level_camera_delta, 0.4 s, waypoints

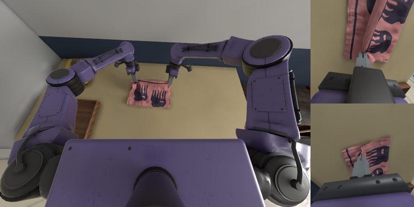R 100 585 425, -12 97 -19, -8 -20 -98, 2. L -141 608 461, 9 97 -22, -8 -22 -97, 2. Base. Head 0 66. Camera 1486, 0 91 41, 100 0 0

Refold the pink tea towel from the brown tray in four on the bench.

R503547534499500500498 L499532522500500501498 B500500500
